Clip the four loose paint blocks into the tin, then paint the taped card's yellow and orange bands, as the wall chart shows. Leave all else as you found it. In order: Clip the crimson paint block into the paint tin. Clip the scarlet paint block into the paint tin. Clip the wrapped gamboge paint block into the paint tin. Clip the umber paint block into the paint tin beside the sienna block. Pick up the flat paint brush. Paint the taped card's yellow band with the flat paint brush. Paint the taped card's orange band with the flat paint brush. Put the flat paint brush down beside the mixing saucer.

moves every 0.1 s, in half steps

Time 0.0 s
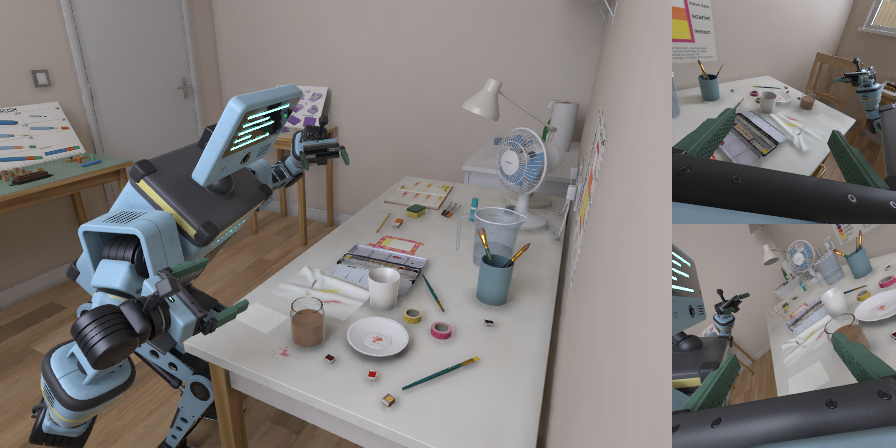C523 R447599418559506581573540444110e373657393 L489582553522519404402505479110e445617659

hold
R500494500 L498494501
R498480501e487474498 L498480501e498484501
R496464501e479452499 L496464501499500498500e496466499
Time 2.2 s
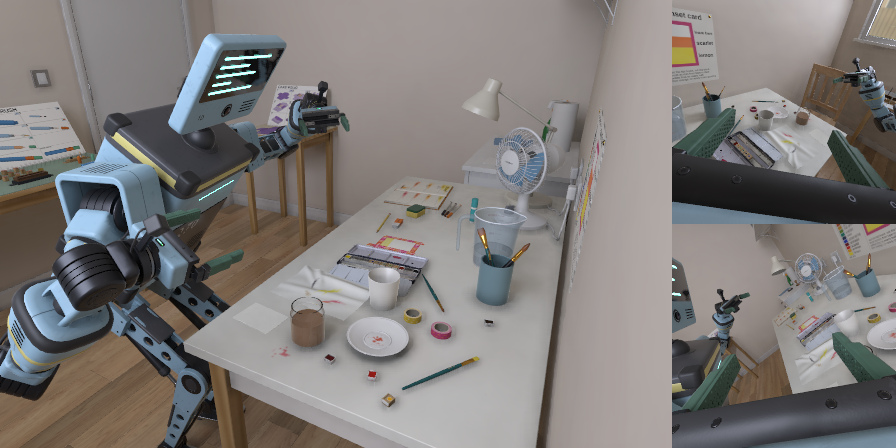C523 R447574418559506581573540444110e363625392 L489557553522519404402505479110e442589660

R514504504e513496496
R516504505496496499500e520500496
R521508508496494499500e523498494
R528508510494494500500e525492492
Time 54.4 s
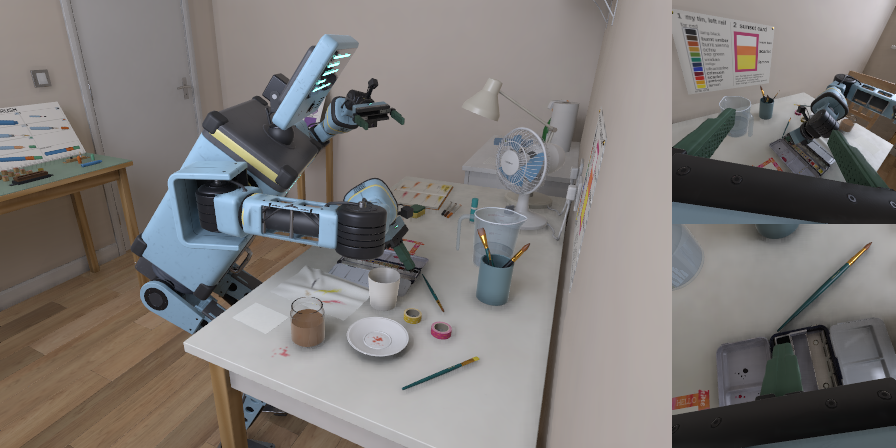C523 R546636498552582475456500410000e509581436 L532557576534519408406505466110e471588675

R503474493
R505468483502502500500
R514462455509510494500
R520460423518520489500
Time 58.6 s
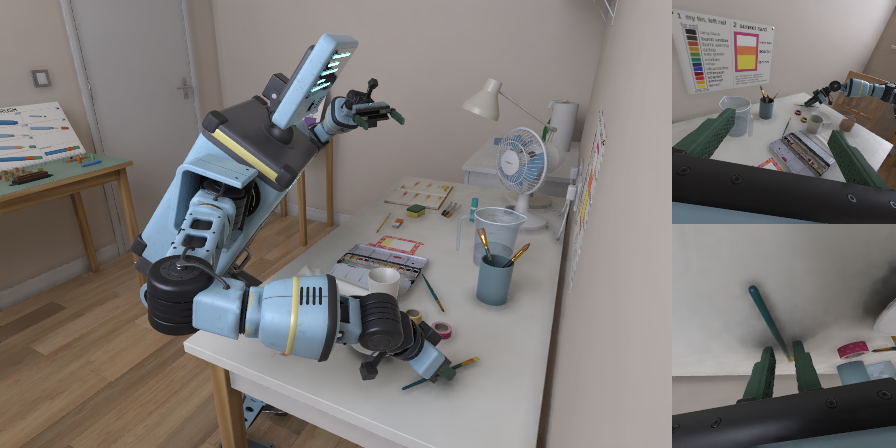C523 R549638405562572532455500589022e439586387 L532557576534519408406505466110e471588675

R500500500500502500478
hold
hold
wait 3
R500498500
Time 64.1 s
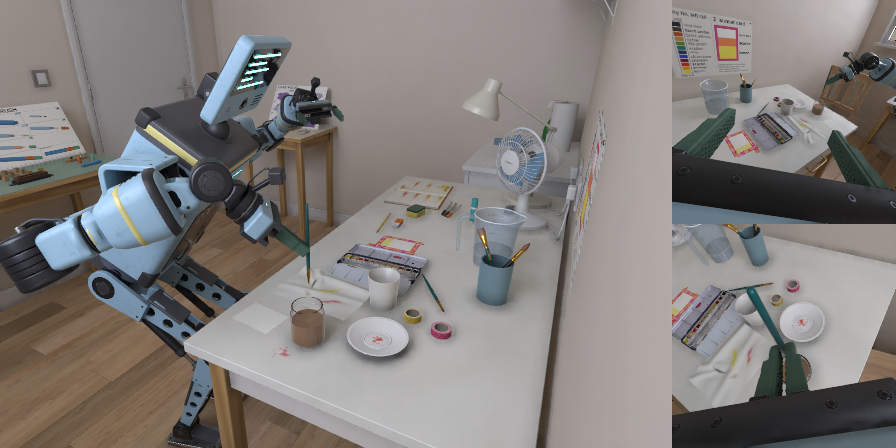C523 R484589430570569516521500402006e375578403 L486557592535519408406505465110e424588691

hold
hold
hold
hold
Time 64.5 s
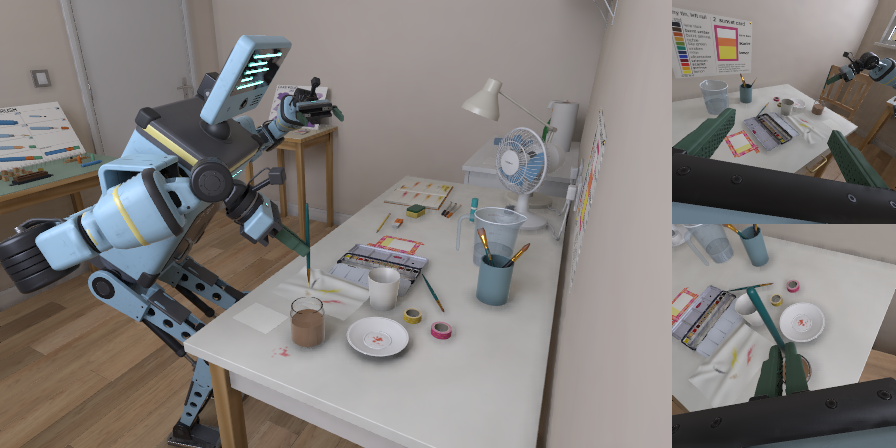C523 R483589430570569516521500402006e375578403 L486557592535519408406505465110e424588691

R500508500499500506500
R500518502496500513500
R503544504494500523500
R505568503495500529500
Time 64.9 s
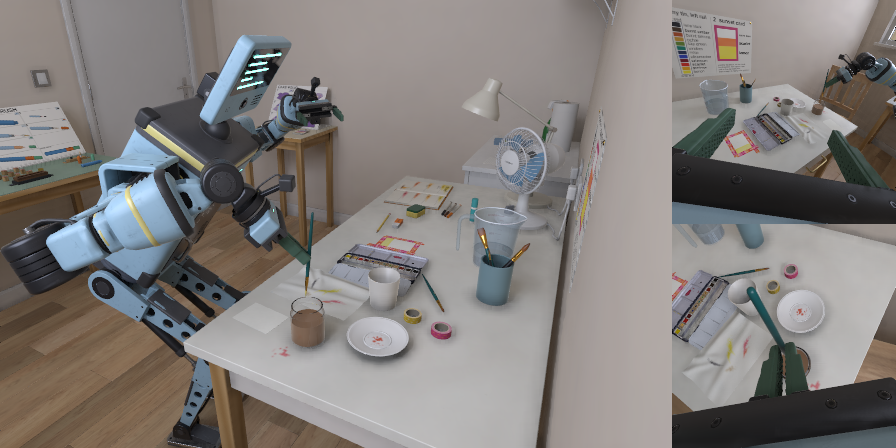C523 R484596431561578514522500402006e379578402 L486557592535519408406505465110e424588691

R504584501496500521500
R502586500
R498566500
R498538500
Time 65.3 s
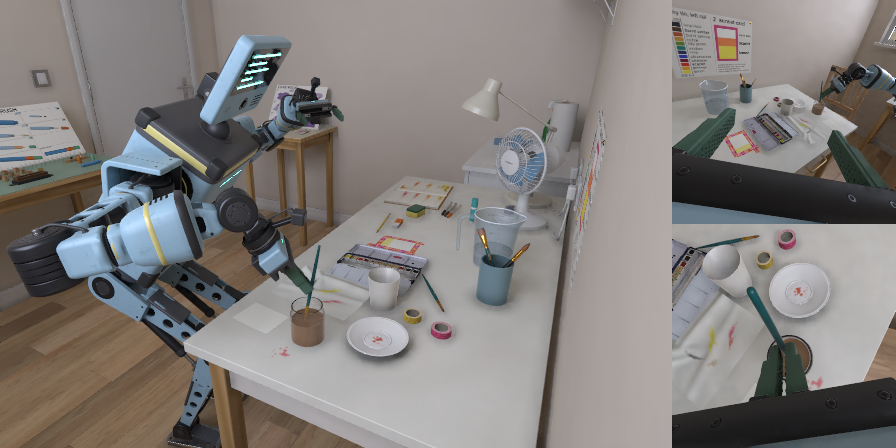C523 R484611431556582512521500402006e381580402 L486557592535519408406505465110e424588691

R500504500
R500472500
R501436504
R505414515
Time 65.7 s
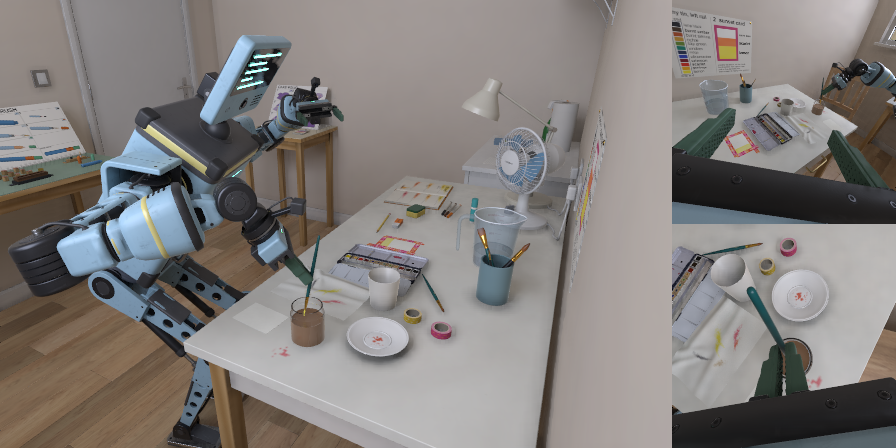C523 R484603431557582512521500402006e382579402 L486557592535519408406505465110e424588691

R515422552500504498500
R524446591501508496500
R528470615501512496500e592494504
R529486619501516494500e600486513
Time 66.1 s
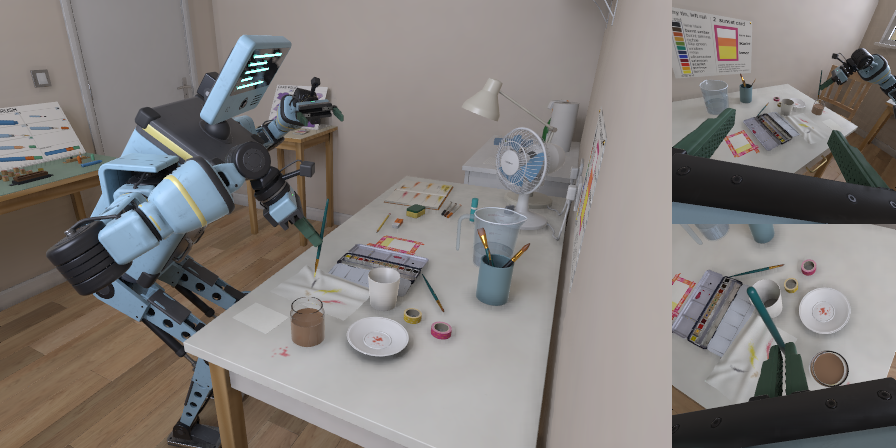C523 R489592451559580509515500401006e397579402 L486557592535519408406505465110e424588691

R529498621501518492500
R527508621501518492500
R527514621501518492500
R527516619501518492500
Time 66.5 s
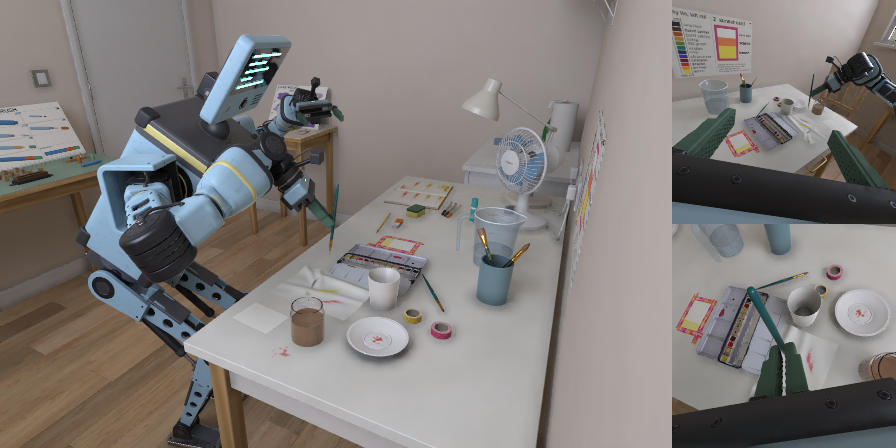C523 R494594474564577501503500400006e423577410 L486557592535519408406505465110e424588691

R527522619501520492500e627490578
R527526619500520490500
R527532619500520490500
R524540616501518492500e599494617
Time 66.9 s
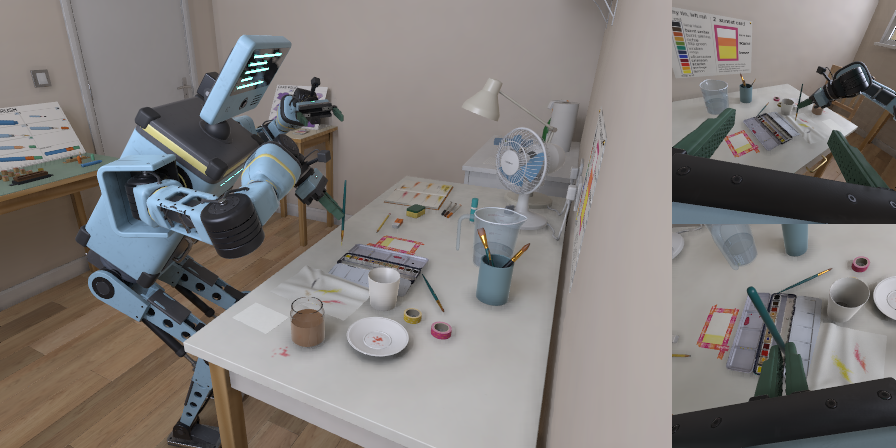C523 R501601503569572491486500401006e450576430 L486557592535519408406505465110e424588691

R520550604499516494500e578484608
R517554586499514494500e555472596
R511548553499508496500e531486564
R504534524502504498500
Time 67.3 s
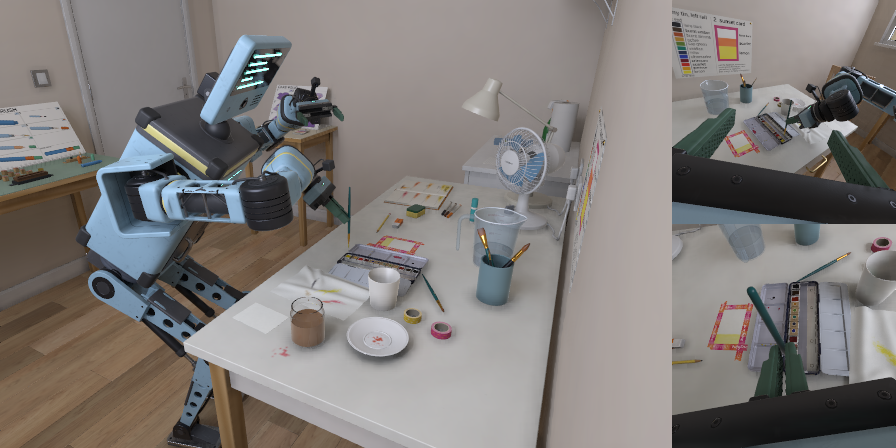C523 R504610518570569483478499403006e462572450 L486557592535519408407505465110e424588691

R499522506
R500508502500500500500
hold
hold
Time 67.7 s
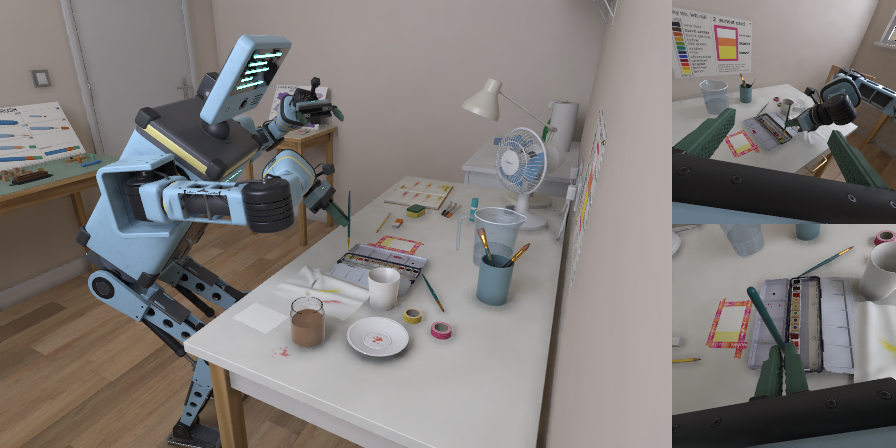C523 R504613519570569484477500403006e463574451 L486557592535519408406505465110e424588691

R500508498
R500518500
R500522500
R500520500
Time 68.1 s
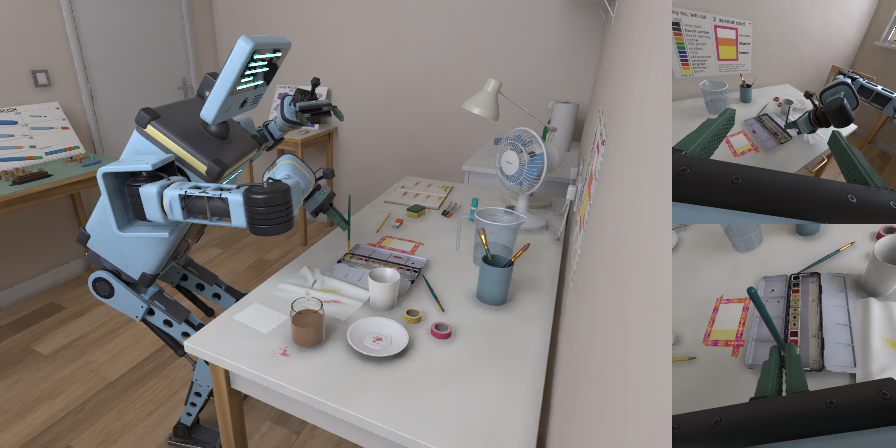C523 R504616519570569484477500403006e463576451 L486557592535519408406505465110e424588691

R500516500
R500512500
hold
hold
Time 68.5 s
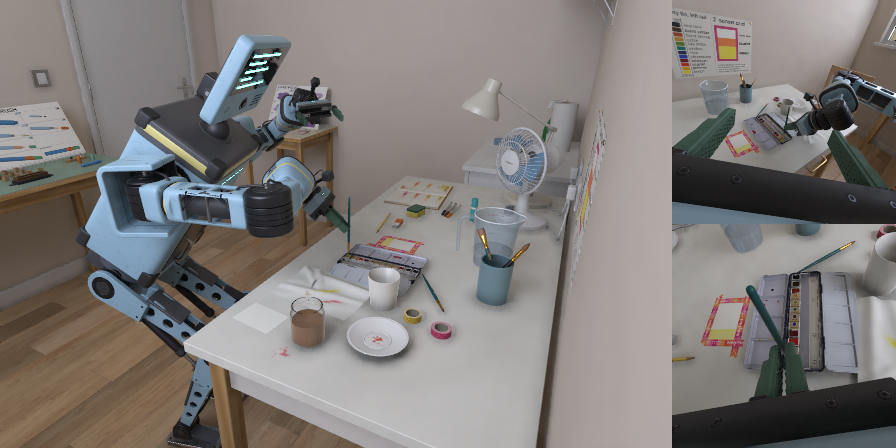C523 R504617519571568483477500403006e463577451 L485557592535519408406505465110e424588691

R499506494
R497504492
R500504502
R502504512
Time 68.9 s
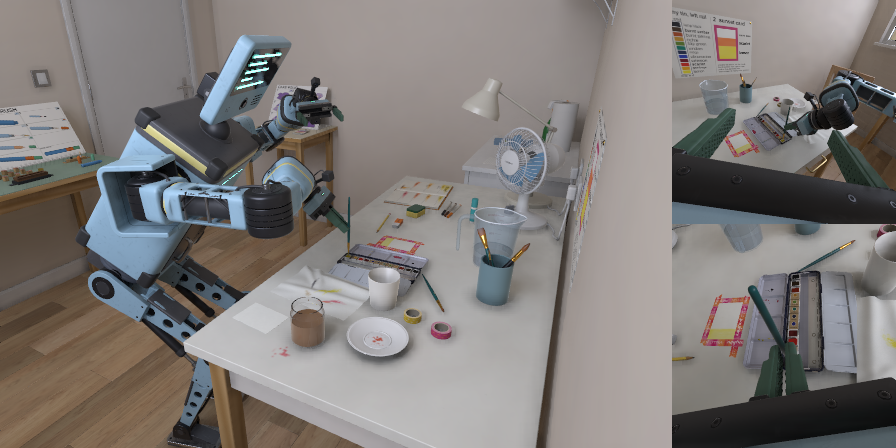C523 R504617519571569483477500403006e463577451 L486557592535519408406505465110e424588691

R500504502
R496504490
R499504496
R502504510
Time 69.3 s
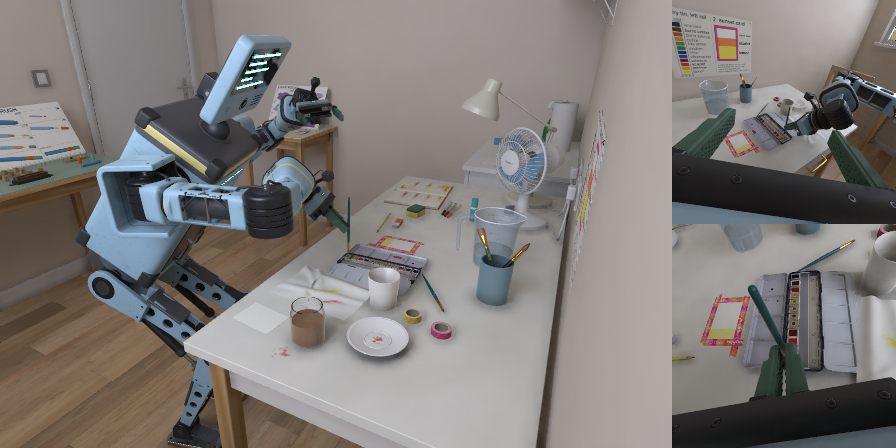C523 R504617519571569484477500403006e463577451 L486557592535519408406505465110e424588691

R501504504
R498504490
R499502496e497492496
R503504508e504494511
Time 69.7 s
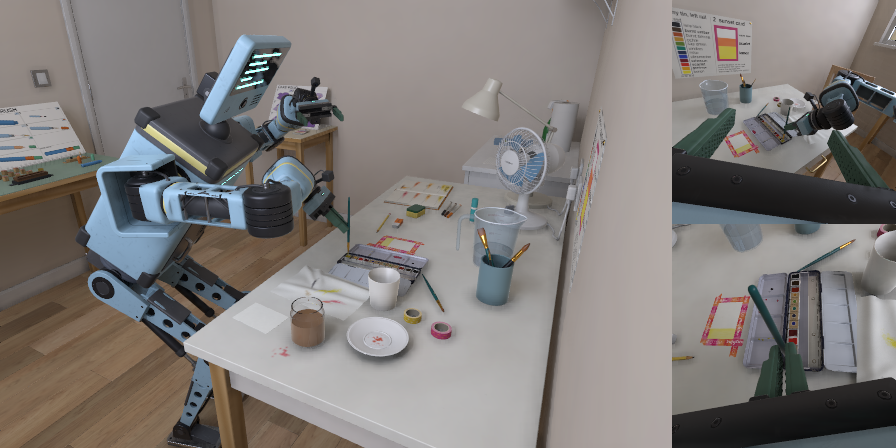C523 R504617519571569484477500403006e463576451 L486557592535519408406505465110e424588691

R500504502
R498502490
R499502496
R502504510
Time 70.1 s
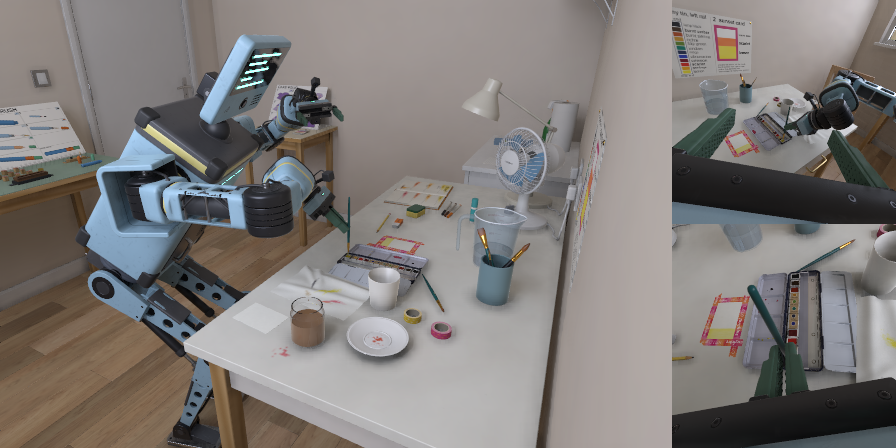C523 R504617519571569483477500403006e463576451 L486557592535519408406505465110e424588691

R501504504
R498504490
R499502496
R501502508
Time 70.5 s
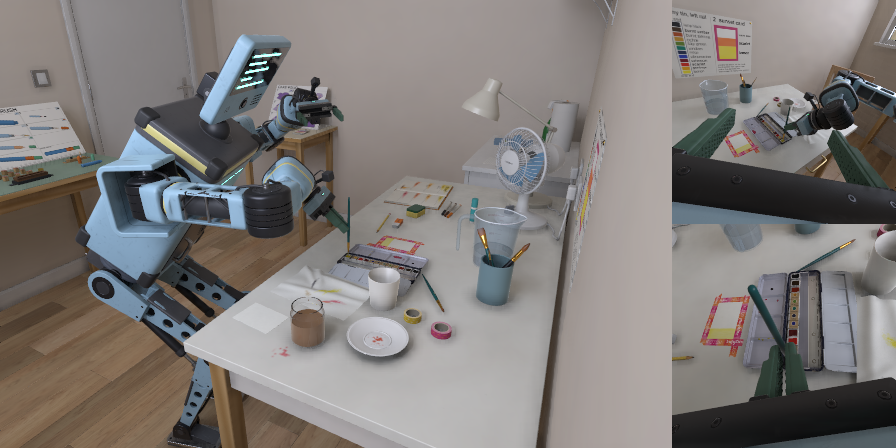C523 R504617519571569484477500403006e463577451 L486557592535519408406505465110e424588691

R500502502
R498504490
R499504496
R504504510
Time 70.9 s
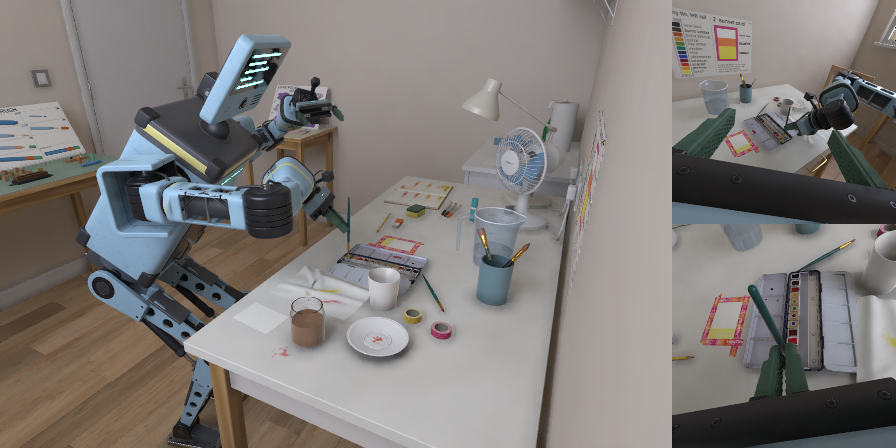C523 R504617519571569484477500403006e463577451 L486557592535519408406505465110e424588691

R503502508
R500502498
hold
hold
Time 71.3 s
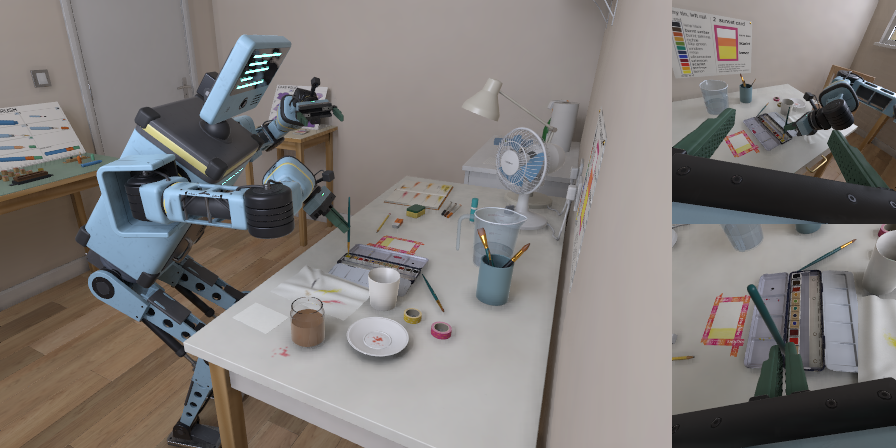C523 R504617519571569484477500403006e463577451 L486557592535519408406505465110e424588691

hold
R504488501
R514476508500502500500
R543472527504508499500e514484532
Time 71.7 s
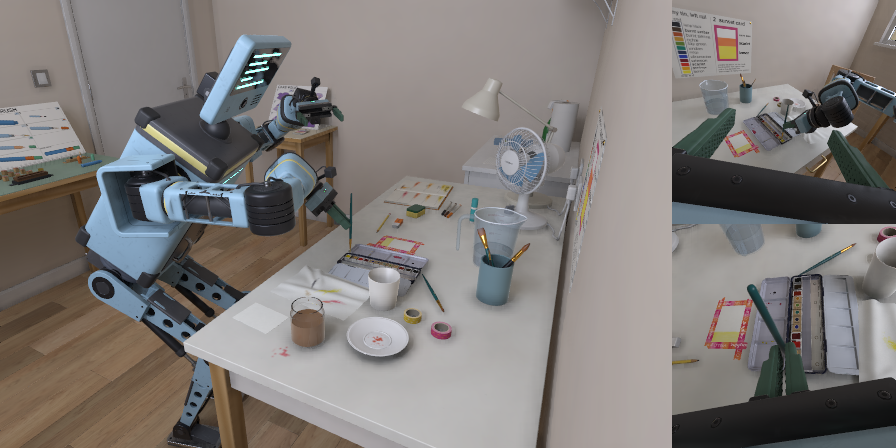C523 R505615520570569483477500403006e464576452 L486557592535519408406505465110e424588691

R569476545508514497500e522490555
R584486552510518496500e524500571
R586496554511522494500e521504577
R584512552513522494500
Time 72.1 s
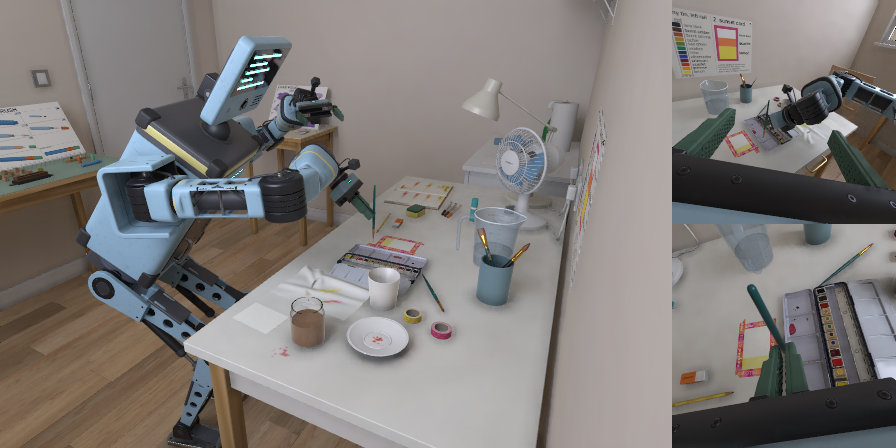C523 R524612532569569478462508408006e468575466 L486557592535519408406505465110e424588691

R576524550511520494500
R550534534507514495500
R525532516505506495500
R507526505
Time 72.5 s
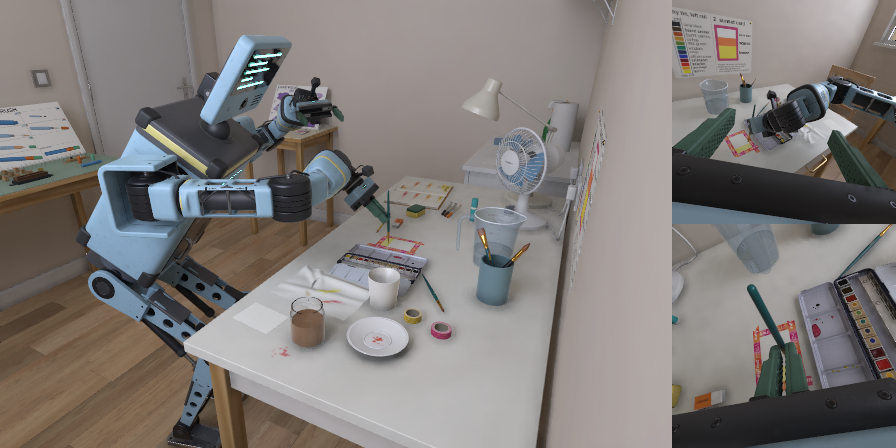C523 R533618538569568475455514412006e470580478 L486557592535519408406505465110e424588691

R502518500
R500510500
hold
hold
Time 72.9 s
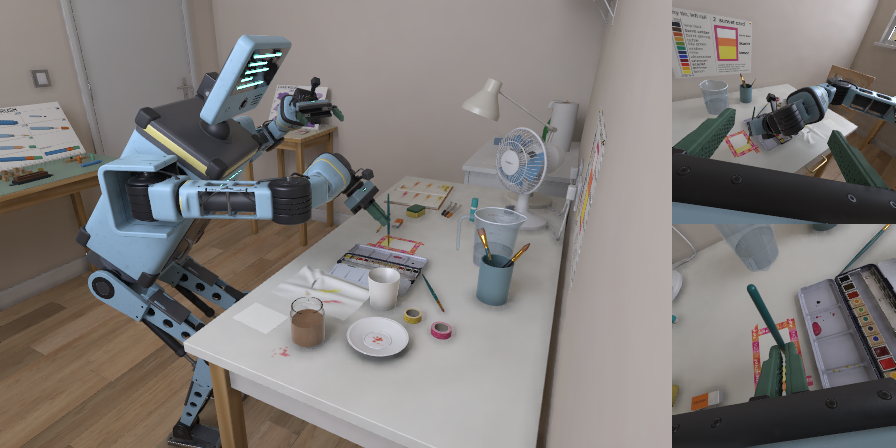C523 R533620538569568476455514412006e470581478 L486557592535519408406505465110e424588691

R500502500
hold
hold
hold
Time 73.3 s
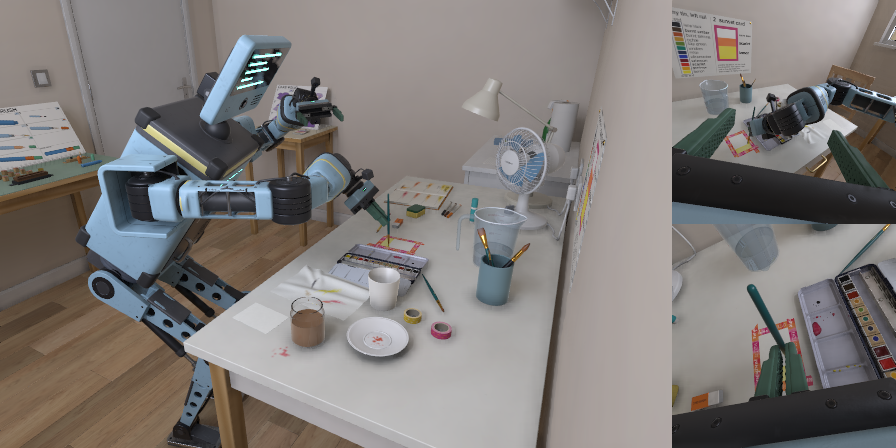C523 R533620538569568476455514412006e470581478 L486557592535519408406505465110e424588691

R502502502
R503500506
R506500511
R512502522
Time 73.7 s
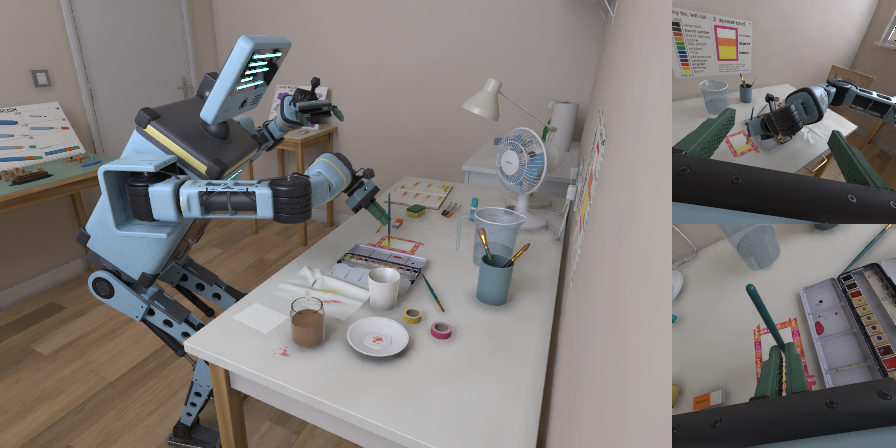C523 R534620539569568475455514412006e471581479 L486557592535519408406505465110e424588691

R518502533
R519502539
R521502541
R521502541500500500500
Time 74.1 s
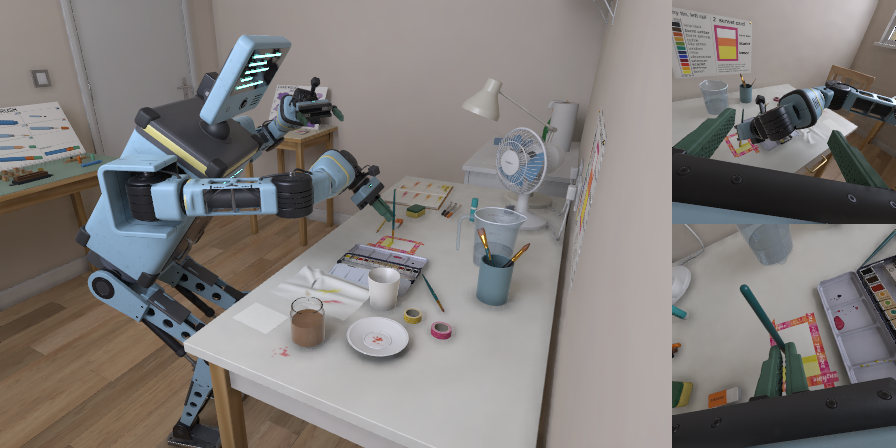C523 R538620547569568475455514412006e471581488 L486557592535519408406505465110e424588691

R519502539
R513502528
R506500513
R503498504
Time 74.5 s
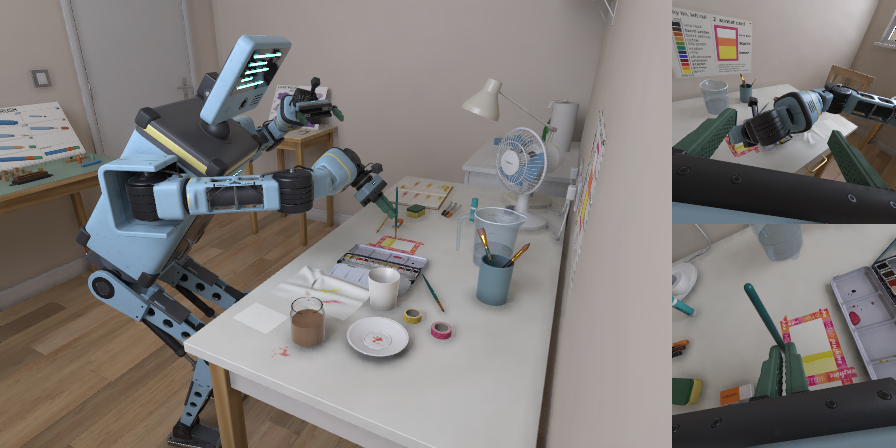C523 R541620552569568475455514412006e470581496 L486557592535519408406505465110e424588691

R504494499
R508494497
R509498492
R505504493
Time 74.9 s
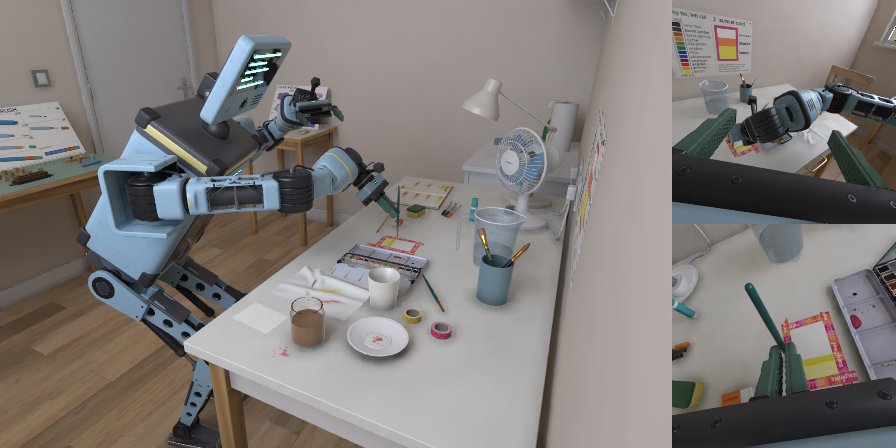C523 R542619551569568475454514412006e470581496 L486557592535519408406505465110e424588691

R501506496
R497504496
R494502491
R488502478
